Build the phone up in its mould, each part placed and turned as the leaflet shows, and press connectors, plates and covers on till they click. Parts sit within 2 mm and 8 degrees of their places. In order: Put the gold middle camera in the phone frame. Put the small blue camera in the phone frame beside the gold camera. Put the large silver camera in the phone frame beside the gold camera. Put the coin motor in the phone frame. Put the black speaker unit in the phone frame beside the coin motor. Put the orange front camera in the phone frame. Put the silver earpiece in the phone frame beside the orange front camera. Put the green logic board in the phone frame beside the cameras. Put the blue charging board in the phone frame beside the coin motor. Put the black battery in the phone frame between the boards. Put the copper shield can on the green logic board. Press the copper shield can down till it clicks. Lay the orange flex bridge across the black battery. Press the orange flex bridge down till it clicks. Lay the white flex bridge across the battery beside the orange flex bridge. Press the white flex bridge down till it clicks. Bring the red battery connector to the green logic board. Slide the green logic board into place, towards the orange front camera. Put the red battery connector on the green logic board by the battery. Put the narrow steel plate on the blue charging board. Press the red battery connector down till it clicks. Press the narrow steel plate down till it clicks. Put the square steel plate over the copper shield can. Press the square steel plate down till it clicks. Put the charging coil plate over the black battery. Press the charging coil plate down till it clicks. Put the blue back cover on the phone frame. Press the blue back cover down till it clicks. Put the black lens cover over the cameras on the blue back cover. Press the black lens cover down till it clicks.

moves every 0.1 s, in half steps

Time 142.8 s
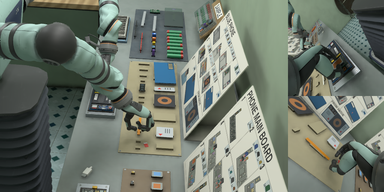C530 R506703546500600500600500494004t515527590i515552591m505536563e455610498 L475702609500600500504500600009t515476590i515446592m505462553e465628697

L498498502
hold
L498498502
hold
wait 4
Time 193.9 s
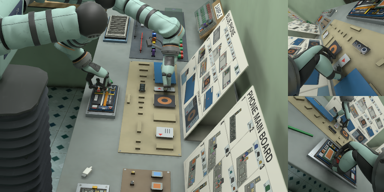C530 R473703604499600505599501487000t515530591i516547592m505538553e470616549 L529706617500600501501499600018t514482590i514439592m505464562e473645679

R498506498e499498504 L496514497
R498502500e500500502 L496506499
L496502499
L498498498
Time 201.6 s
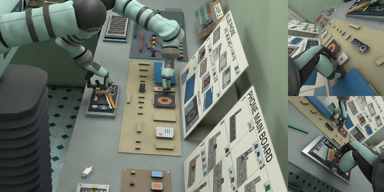C530 R472700600495600501599505486005t515527590i515552591m506537562e469611547 L529707617500600501501499600012t514478591i515444592m505463556e472647678

R482516521502500514500
R485512516502500511500
R493506505
R496506499
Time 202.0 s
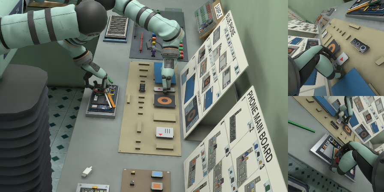C530 R469703604487599502598513485005t515527590i515551590m506537562e470615548 L529707617500600501501499600012t514478591i515444592m505463556e472647678

hold
R496504499i499501502
R494504499i499501503
hold
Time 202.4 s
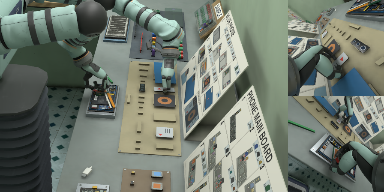C530 R469703604488599502598512485004t515527590i515551590m506537562e470615548 L529707617500600501501499600012t515478591i515444592m505463556e472647678

R492504499i499501504
Ri499502504
R492506497
R492506497
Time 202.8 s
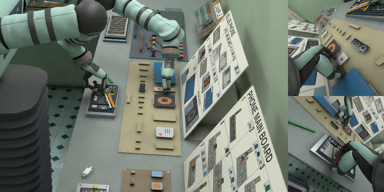C530 R469703604488599502598512486005t515527590i515552591m506537562e470615548 L529707617500600501501499600012t515478591i515444592m505463556e472647678

Ri499502504
hold
hold
R492504497
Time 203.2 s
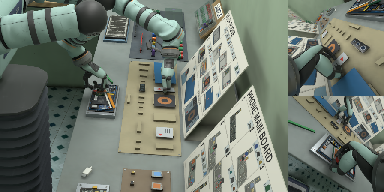C530 R469703604488599502598512486005t515527590i515552591m506537562e470614548 L529707617500600501501499600012t515478591i515444592m505463556e472647678

R495502495500500500500
R502498490499500496500
R508492485499500494500i499501503
R513488484499500492500
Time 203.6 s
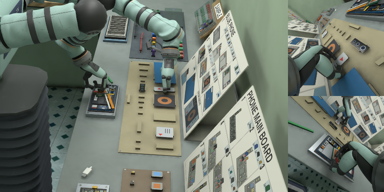C530 R470702602491600502599509486005t514527590i514553594m506537562e469613547 L529707617500600501501499600012t514478591i515444592m505463556e473647678

R512488486499500492500
Ri500500499
R500496498i500499498
Ri500499498
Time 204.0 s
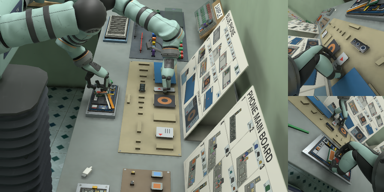C530 R472701601494600501599506486006t514527590i514553594m506537562e469612547 L529707617500600501501499600012t514478591i515444592m505463556e472647678

Ri500499498 Lt499497499
hold
hold
Ri500500499
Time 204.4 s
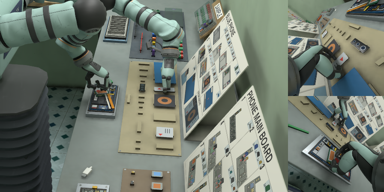C530 R472701601494600501599506486005t515527590i515552592m506537562e469612547 L529707617500600501501499600012t514478591i515444592m505463556e472647678

hold
hold
hold
R489506508499500506500
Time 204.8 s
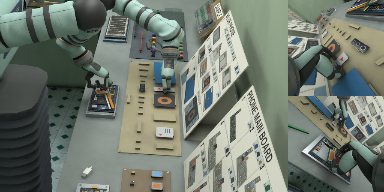C530 R472701601494600501599506486005t515527590i515552591m506537562e469612547 L529707617500600501501499600012t514478591i515444592m505463556e472647678

R479512515500500512500
R484510510
R493506503501502504500
R498504500
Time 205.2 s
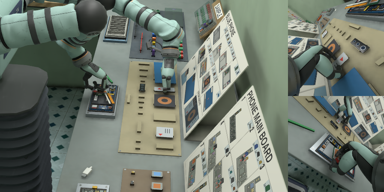C530 R469703603488599501598512485005t515527590i515552591m506537562e470614548 L529707617500600501501499600012t514478591i515444592m505463556e472647678

R498502498500500500500
R496502497
R496502499i499501502
R494502499
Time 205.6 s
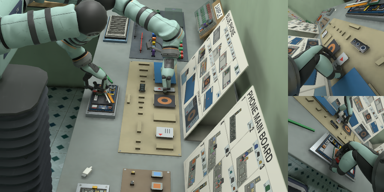C530 R469704603488599501598512485005t515527590i515551590m506537562e470615548 L529707617500600501501499600012t514478591i515444592m505463556e472647678

Ri499501503
R494502501i499501503
R492502501
hold
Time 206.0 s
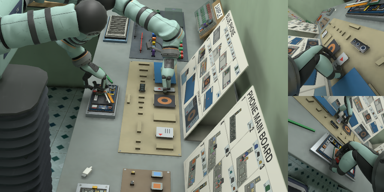C530 R469703603488599501598512485005t515527590i515552591m506537562e470614549 L529707617500600501501499600012t514478591i515444592m505463556e472647678

hold
R494504499
hold
hold
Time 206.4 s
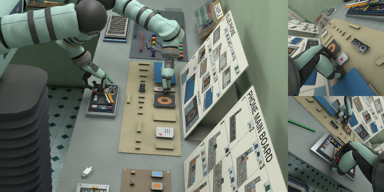C530 R469703603488599501598512485005t515527590i515553591m506537562e470614549 L529707617500600501501499600012t514478591i515444592m505463556e472647678

R494502499
R494498499
R501494494501500496500i500500502
R510490487499500492500i500499501
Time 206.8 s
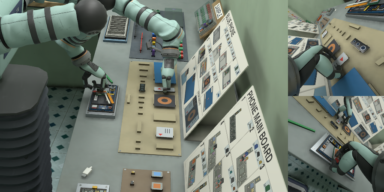C530 R469703603490599501598510485005t515527590i515553593m506537562e469614549 L529707617500600501501499600012t514478591i515444592m505463556e472647678

R513486484497500491500
R510486485499500492500
R505492493i500499499
hold
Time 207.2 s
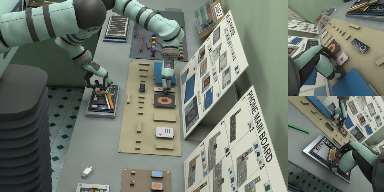C530 R472701601495600501599505485005t514527590i515552593m506537562e469611548 L529707617500600501501499600012t514478591i515444592m505463556e472647678

hold
Ri500500499
hold
Ri500500499
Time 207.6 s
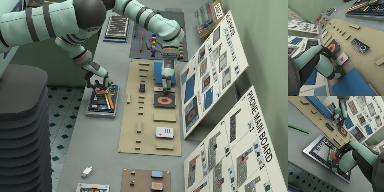C530 R472701601495600501599505485005t515527590i515552592m506537562e469611548 L529707617500600501501499600012t514478591i515444592m505463556e472647678

hold
hold
hold
R489506506501498508500
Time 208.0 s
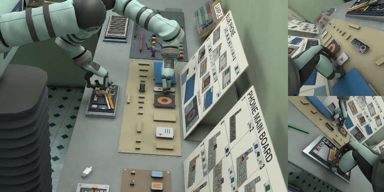C530 R472701601495600501599505485005t515527590i515552591m506537562e469611548 L529707617500600501501499600012t514478591i515444592m505463556e472647678

R482514513502498514500
R486512510
R493506503
R498504498
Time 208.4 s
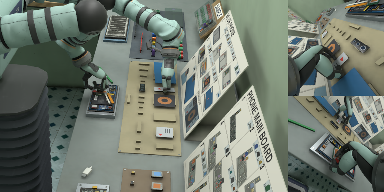C530 R469703603489599501598512486005t515527590i515551591m506537562e470614548 L529707617500600501501499600012t514478591i515444592m505463556e472647678

R498504498500500502500
hold
R496502499i499502502
R494502501
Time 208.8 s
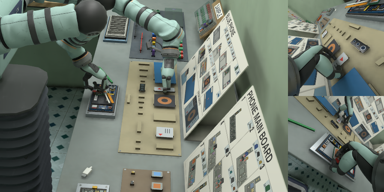C530 R469704603488599501598512486004t515527590i515551590m506537562e470614548 L529707617500600501501499600012t514478591i515444592m505463556e472647678

Ri499502503
R494502501
hold
R496502501
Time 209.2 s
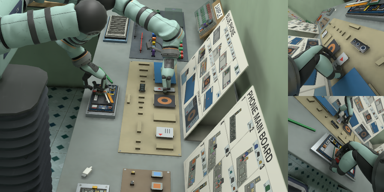C530 R469703603488599501598512486005t514527590i515552591m506537562e470614549 L529707617500600501501499600012t514478591i515444592m505463556e472647678

Ri499501503
hold
hold
R494500499
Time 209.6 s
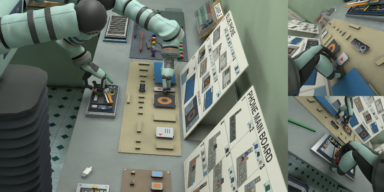C530 R469703604488599501598512486005t514527590i515552592m506537562e469614549 L529707617500600501501499600012t514478591i515444592m505463556e472647678

R496498497500500500500i499502502
R503494492501500496500
R510490487499500492500
R513486484499500492500
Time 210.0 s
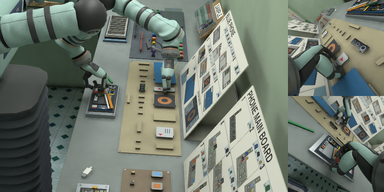C530 R470702602491600501599509486006t514527590i514553593m506537562e469613548 L529707617500600501501499600012t514478591i515444592m505463556e473647678

R512486486499500492500e500496488
Ri500499499
R500496498
hold
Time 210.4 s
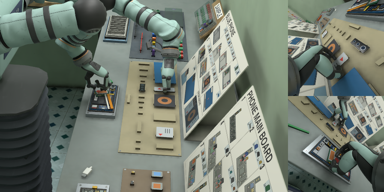C530 R472701601494600501599506486006t514527590i515553593m506537562e469612547 L529707617500600501501499600012t514478591i515444592m505463556e473647678

Ri500499499
hold
Ri500499499
hold
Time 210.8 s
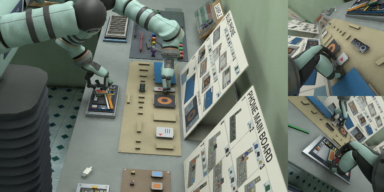C530 R472701601494600501599506486005t515527590i515552592m506537562e469612547 L529707617500600501501499600012t514478591i515444592m505463556e473647678

hold
hold
R489508506501500506500
R479516515502500512500
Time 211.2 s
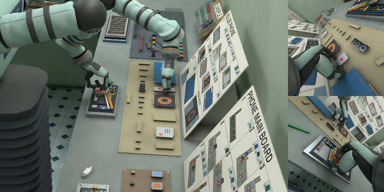C530 R471701601492600501599508486005t515527590i515552592m506537562e469613547 L529707617500600501501499600012t514478591i515444592m505463556e473647678

R486512512500500510500
R495506503
hold
R496504497
